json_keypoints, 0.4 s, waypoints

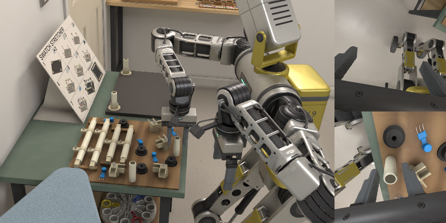R 299 -46 63, 0 0 -100, 99 -10 0, 40. L 239 295 223, 0 0 -100, 0 -100 0, 110. Base. Camera 508 1121 920, -12 -84 -53, -99 11 5
{"right": {"points": [299.4, -45.4, 183.5, 269.1, -42.7, 63.6, 328.6, -48.9, 63.4]}, "left": {"points": [239.2, 295.6, 343.2, 239.2, 230.5, 223.3, 239.0, 360.5, 223.2]}, "base": [0.0, 0.0, 0.000]}

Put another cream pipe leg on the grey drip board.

{"right": {"points": [299.5, -45.5, 178.6, 269.3, -42.7, 58.7, 328.9, -48.8, 58.5]}, "left": {"points": [239.1, 295.6, 343.2, 239.1, 230.5, 223.3, 239.0, 360.5, 223.1]}}
